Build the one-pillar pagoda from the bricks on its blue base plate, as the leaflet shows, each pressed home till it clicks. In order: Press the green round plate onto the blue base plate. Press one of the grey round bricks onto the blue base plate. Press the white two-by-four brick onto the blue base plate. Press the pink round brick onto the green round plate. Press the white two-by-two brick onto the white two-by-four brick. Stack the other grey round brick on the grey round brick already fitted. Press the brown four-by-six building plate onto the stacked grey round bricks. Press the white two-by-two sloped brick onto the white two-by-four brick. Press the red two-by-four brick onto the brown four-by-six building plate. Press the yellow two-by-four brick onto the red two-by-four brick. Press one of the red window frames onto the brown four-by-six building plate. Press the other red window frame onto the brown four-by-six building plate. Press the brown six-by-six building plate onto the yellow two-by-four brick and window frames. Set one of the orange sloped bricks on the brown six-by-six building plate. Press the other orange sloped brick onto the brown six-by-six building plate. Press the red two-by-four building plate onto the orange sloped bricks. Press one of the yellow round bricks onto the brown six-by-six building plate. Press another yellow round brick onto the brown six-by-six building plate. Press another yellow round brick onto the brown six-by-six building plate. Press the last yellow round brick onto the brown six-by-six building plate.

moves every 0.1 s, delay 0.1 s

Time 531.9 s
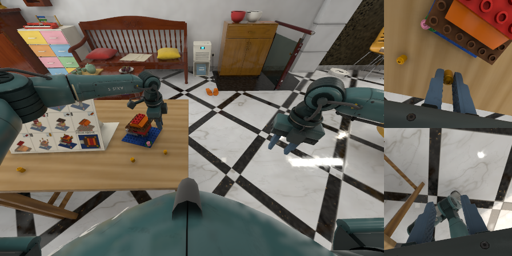C546 R581592315500600500590500456038e635533262 L466601356500600501492499600015e413531305 E499546

L459464496499488500500
L451475495499488500500
L448486494500488500500
L451498495500489500500
L458507496500491500500e479501482
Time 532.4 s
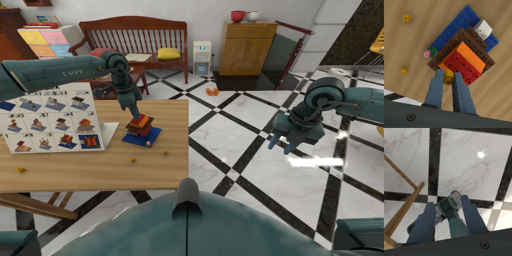C546 R581592315500600500590500455038e635533263 L445589354500600500473500596015e400527297 E499546

L471513497500494500500
L482514499500497500500
L492510499
hold
hold
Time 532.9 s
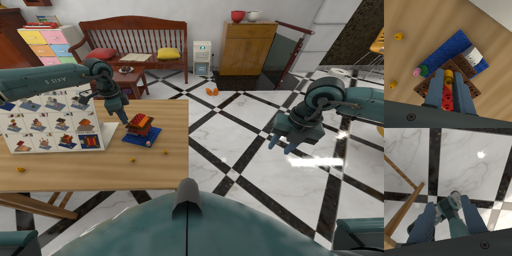C546 R581592314500600500590500455038e635533262 L434594353500600500466500594015e393528291 E499546

hold
L499505501499500500500
L497509502499499501500
L497510502
L499508501
L499506500
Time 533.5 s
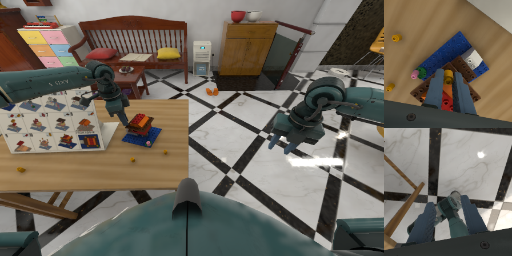C546 R581592314500600500590500455038e635533262 L433597354499600499465500594015e394530292 E499546

L499505499
L499504499
L499503499
L499503500
hold
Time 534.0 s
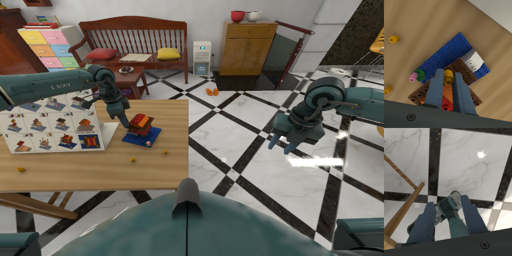C546 R581592315500600500590500456038e635533263 L433599354500600500465500594015e393531292 E499546

L500504500
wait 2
L500501500
L500499500
L500498500
L500497500
L500497500
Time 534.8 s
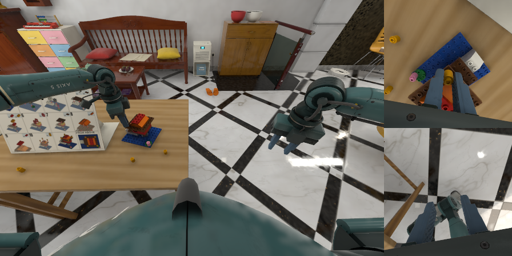C546 R581592314500600500590500456038e635533262 L433599354499600499465500594015e394530292 E499546

hold
hold
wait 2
L500501500501500500500
L500503500
L499504500
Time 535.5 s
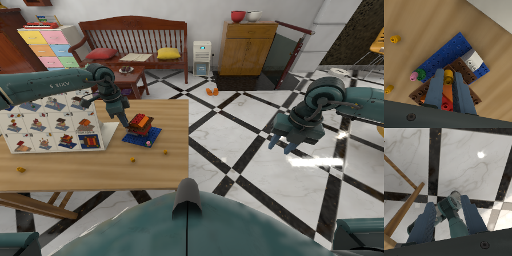C546 R581592315500600500590500456038e635533262 L433598354499600500465500594015e393530292 E499546

L499504500
hold
L500503500
L500503500
hold
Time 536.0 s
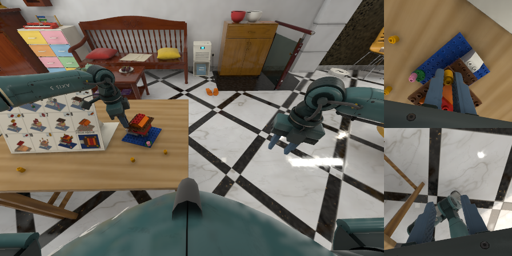C546 R581592315500600500590500455038e635533263 L432599354499600500465499594015e393531292 E499546

hold
L500504500
L500505500
L500505501
hold
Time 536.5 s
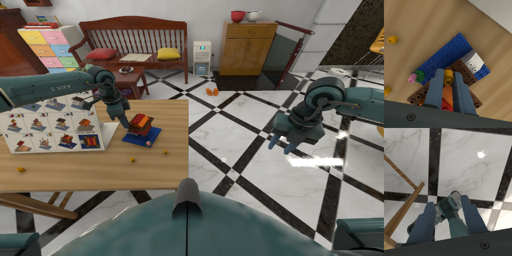C546 R581592315500600500590500455038e635533263 L432600354499600500465499594015e393531292 E499546

L500503500
L500502500
L500501500
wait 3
L500501500500500500510
L500501500500500500509
hold
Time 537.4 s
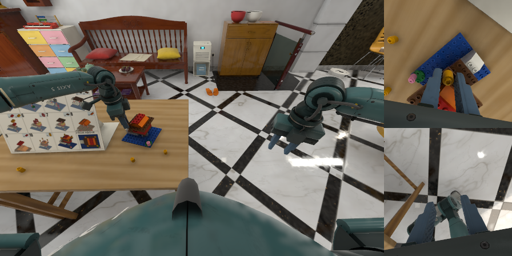C546 R581592315500600500590500456038e635533262 L432600354500600500465500594024e393531292 E499546

hold
L500497500
L500487500
L501476497500501500500
L507472483500507500500
L513477466500514500512
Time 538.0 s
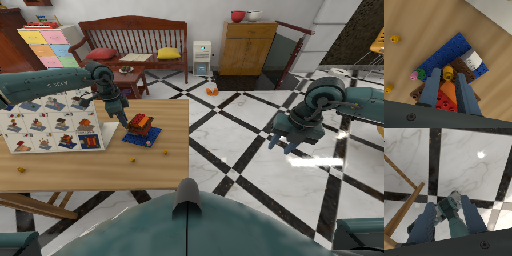C546 R581592315500600500590500455038e635533262 L433595353500600500466500594024e393529291 E499546

L517491455500518500500
L518507452499518500500e486500483
L517525457499518500500e490505488
L514538465499518500500
L509544477499517500500
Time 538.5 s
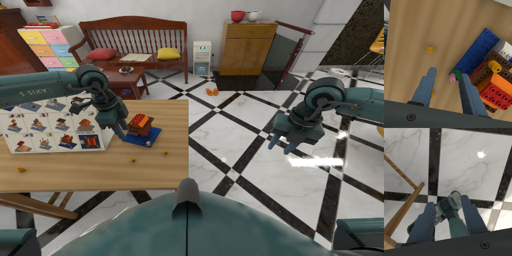C546 R581592315500600500590500455038e635533263 L440594333500600501494499600036e386528283 E499546

L505542487499515500500
L503535494500510500500
L501526497500506500500
L500514499
L500505500
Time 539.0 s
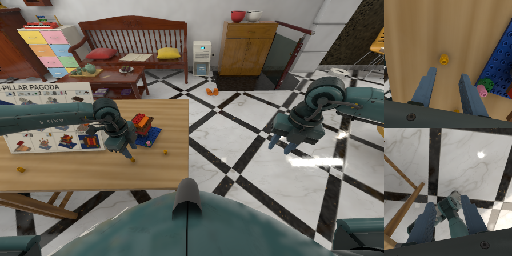C546 R581592315500600500590500456038e635533262 L443613326499600500516500599036e386535284 E499546

hold
hold
L496506497
L492512495
L492518495
L497519498500500499500
